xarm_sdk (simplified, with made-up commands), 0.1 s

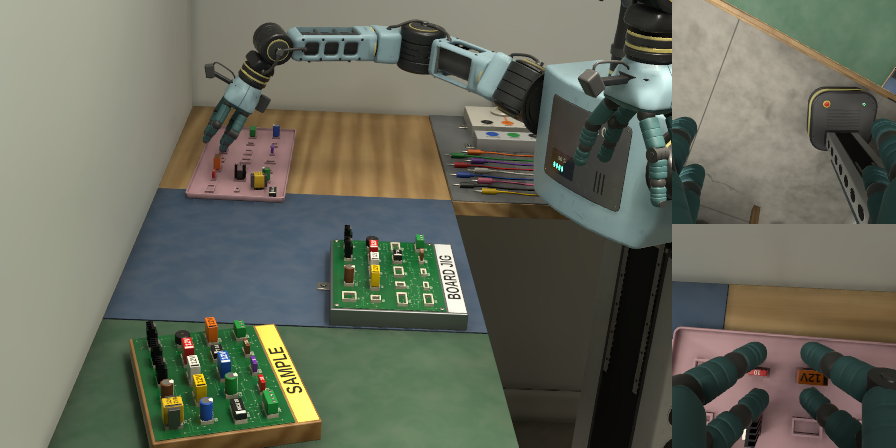R 536 -599 81, 46 -17 -87, -38 -93 -2, 22, tips 19 -19 131, 19 19 131, -19 19 131, -19 -19 131. L 402 402 355, 0 0 -100, 0 -100 0, 112, tips 19 66 131, 19 -66 131, -19 -66 131, -19 66 131. Base. Camera 1200 1217 755, -42 -81 -40, -90 44 5
right.set_servo_cartesian([536.1, -598.8, 81.3, -178.8, -29.4, -22.7])
right.set_gripper_position(164)
right.move_thumb(18.7, -18.9, 131.2)
right.move_index(18.6, 18.8, 130.7)
right.move_middle(-18.6, 18.9, 131.2)
right.move_ring(-18.6, -18.9, 130.9)
left.set_servo_cartesian([402.5, 401.6, 355.0, 180.0, 0.0, 0.0])
left.set_gripper_position(850)
left.move_thumb(18.6, 66.1, 131.1)
left.move_index(18.6, -66.1, 131.0)
left.move_middle(-18.6, -66.1, 131.0)
left.move_ring(-18.6, 66.1, 131.0)
base.move(0.0, 0.0, 0.0)

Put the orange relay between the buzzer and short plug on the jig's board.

right.set_servo_cartesian([537.8, -630.1, 67.2, -179.6, -30.0, -27.3])
right.move_thumb(18.7, -19.1, 131.3)
right.move_index(18.6, 19.4, 130.8)
right.move_middle(-18.6, 18.3, 131.2)
right.move_ring(-18.6, -18.2, 130.8)
left.set_servo_cartesian([402.5, 401.6, 355.1, 180.0, 0.1, 0.0])
base.move(-0.1, 0.0, 0.0)
